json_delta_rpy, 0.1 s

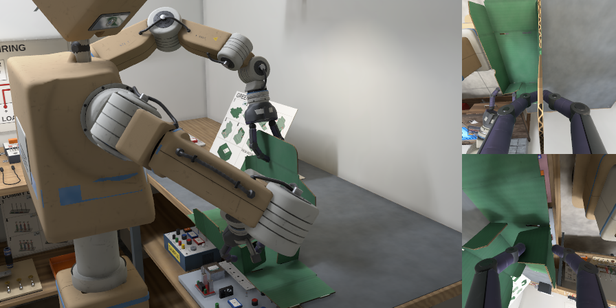R 330 -117 56, 33 49 -81, -94 23 -24, 44, tips 0 -31 146, 0 29 147. L 477 27 234, 0 -30 -96, 100 -1 1, 0, tips 0 11 144, 0 -2 144. Base. Camera -185 -1086 659, 42 85 -30, 89 -45 -2

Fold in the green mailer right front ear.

{"right": {"position": {"x": 1.9, "y": 10.4, "z": -0.9}, "rotation": {"roll": 0.8, "pitch": 2.9, "yaw": -5.2}, "grip": 0.36}}
